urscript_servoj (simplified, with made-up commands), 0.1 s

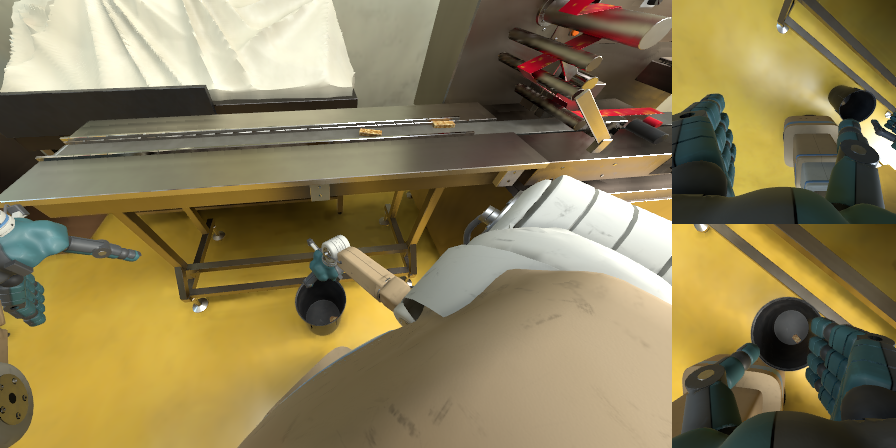R joints 4 9 73 -162 61 -97, 451 -283 502, 25 12 -96, 4 -99 -11, 72, tips 0 -50 180, 43 48 184, 14 48 184, -14 48 184, -43 48 184. L joints 54 15 63 18 -114 99, 658 242 879, 0 0 -100, 0 -100 0, 156, tips 0 97 180, 43 -93 183, 14 -93 183, -14 -93 183, -43 -93 183. Torso joints 479. Camera 86 -51 1371, 47 -42 -77, -66 -75 0
right: servoj([0.0650, 0.1656, 1.2703, -2.8213, 1.0578, -1.6860])
right: rq_move(137)
right: set_thumb([0.000, -0.050, 0.180])
right: set_index([0.043, 0.048, 0.184])
right: set_middle([0.014, 0.048, 0.184])
right: set_ring([-0.014, 0.048, 0.184])
right: set_little([-0.043, 0.048, 0.184])
left: servoj([0.9431, 0.2681, 1.1023, 0.3056, -1.9884, 1.7334])
left: rq_move(0)
left: set_thumb([0.000, 0.097, 0.180])
left: set_index([0.043, -0.093, 0.183])
left: set_middle([0.014, -0.093, 0.183])
left: set_ring([-0.014, -0.093, 0.183])
left: set_little([-0.043, -0.093, 0.183])
set_torso([0.479])

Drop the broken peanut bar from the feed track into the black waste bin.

right: servoj([0.0686, 0.1674, 1.2639, -2.8170, 1.0560, -1.6887])
right: rq_move(136)
right: set_thumb([0.000, -0.051, 0.180])
left: servoj([0.9422, 0.2682, 1.1043, 0.3057, -1.9890, 1.7339])
